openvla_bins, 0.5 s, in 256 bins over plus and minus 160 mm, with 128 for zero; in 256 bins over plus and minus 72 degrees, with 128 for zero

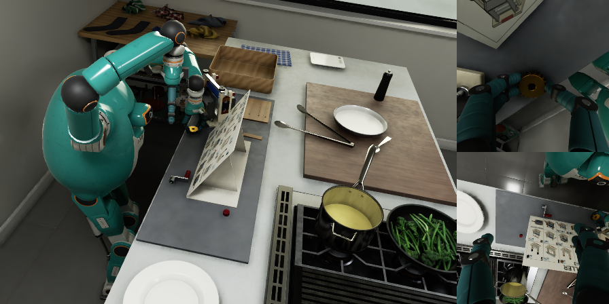R -176 -146 1237, -10 77 62, -8 -63 77, 126, tips 0 -75 146, 12 74 147, -12 74 147. L -159 -106 1792, -10 78 62, -79 31 -53, 35, tips 0 26 144, 12 -25 145, -12 -27 146. Base. Camera 1078, 10 -78 -62

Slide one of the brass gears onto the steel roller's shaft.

128 128 128 128 128 128 255 128 128 128 128 128 128 128 128 128 134 77 100 127 121 122 42 128 132 131 128 125 129 128 125 130 128 128 128
